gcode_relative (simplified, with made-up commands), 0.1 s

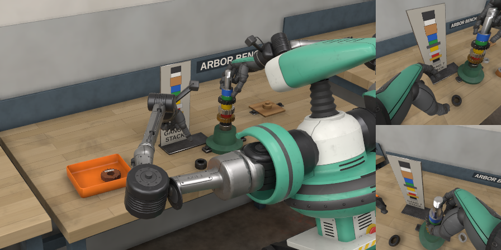R 549 -5 206, 3 49 -87, 100 -5 0, 32, tips 15 14 124, 16 79 125, 6 43 72, -10 41 63, -21 40 55. L 498 192 134, -8 -49 -87, -98 19 -1, 68, tips 15 -5 124, 24 -88 125, 6 -89 125, -10 -40 66, -22 -39 60. Base. Camera -769 1017 957, 74 -49 -47, -54 -84 2

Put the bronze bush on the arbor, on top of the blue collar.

T1 G91 G1 X-0.8 Y-13.7 Z4.0 A0.0 B0.0 C0.0 S32.5
T1 M100 (little) -0.4 -0.8 1.4
T2 G91 G1 X0.0 Y0.0 Z0.0 A0.0 B0.0 C0.0 S68.3
